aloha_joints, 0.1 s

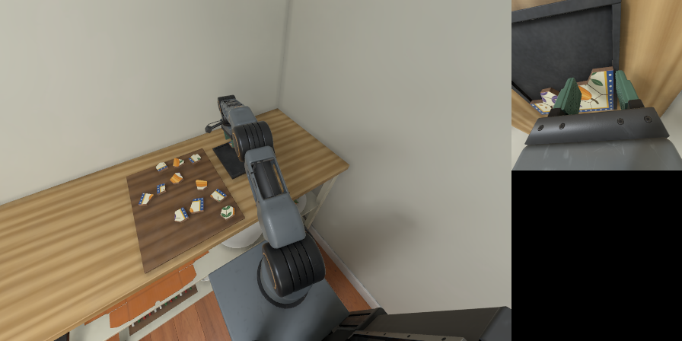R joints 11 59 50 0 72 75, 664 -122 58, -1 0 -100, 100 7 -1, 57. Torso joints 462. Base. Camera 7 127 646, 56 -33 -76, -51 -86 0
[0.200, 1.026, 0.865, 0.001, 1.257, 1.304, 0.61, 0.462, 0.000, 0.000, 0.000]

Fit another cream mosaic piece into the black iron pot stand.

[0.117, 0.932, 1.028, 0.002, 1.188, 1.268, 0.64, 0.462, 0.000, 0.000, 0.000]
